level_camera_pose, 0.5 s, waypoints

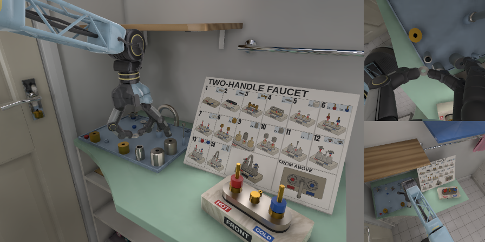R -152 327 634, 0 100 1, 90 -1 44, 16, tips 0 -22 158, 30 100 174, 0 17 160, -30 100 174. Camera 1250, 0 40 92, 100 1 0
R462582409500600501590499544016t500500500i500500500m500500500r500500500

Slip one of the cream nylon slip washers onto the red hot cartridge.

R499573379500600501589499545001t500502499m500496498
